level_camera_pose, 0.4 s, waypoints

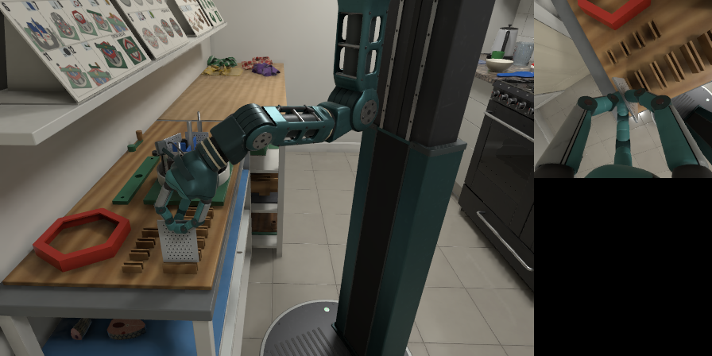R -174 395 554, -40 92 3, 81 34 47, 0, tips 0 -6 151, 10 6 152, -6 3 152. Base. Camera 527, 0 47 88, 100 0 0
R457599389460592503581534547000t500500500i500500500m500500500 B500500500

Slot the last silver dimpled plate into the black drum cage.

R457592404471595515595527514018t500519488i473485481m524486480
